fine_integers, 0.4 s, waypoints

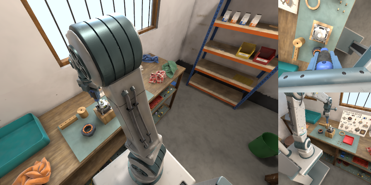R 472 21 299, 0 0 -100, -85 -52 0, 31. Base. Camera -14 99 780, 53 -43 -73, -63 -77 0
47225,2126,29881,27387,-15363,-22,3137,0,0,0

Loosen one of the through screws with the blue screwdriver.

47274,1977,30148,19708,-24455,-30,15,7,-1,1
